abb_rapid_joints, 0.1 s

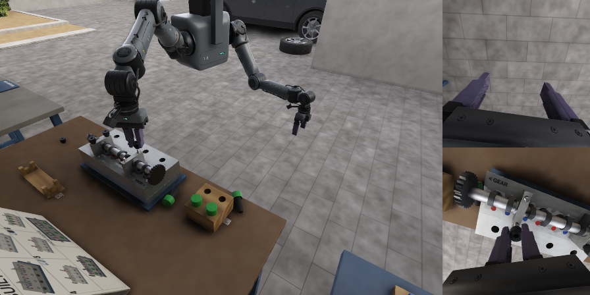R joints -39 141 -36 62 -5 65 -4, 431 -741 1050, 0 0 -100, -78 -62 0, 21. L joints 34 -3 -5 64 1 -98 6, 615 184 746, 0 0 -100, 0 100 0, 94. Torso joints 357. Base. Camera 1066 -1024 1526, -53 59 -61, 74 67 1
T_ROB_R: MoveAbsJ [-38.7,140.9,-35.6,61.7,-5.1,65.4,-4.1], vmax, fine, tool0;
T_ROB_R: g_MoveTo 21.3;
T_ROB_L: MoveAbsJ [34.0,-3.5,-5.4,63.6,0.8,-97.8,5.6], vmax, fine, tool0;
T_ROB_L: g_MoveTo 94.0;
Set_torso [357.1];
Set_base [0.0,0.0,0.0];

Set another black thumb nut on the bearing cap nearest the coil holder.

T_ROB_R: MoveAbsJ [-39.1,140.5,-35.4,61.7,-5.0,65.0,-4.1], vmax, fine, tool0;
T_ROB_R: g_MoveTo 0.0;
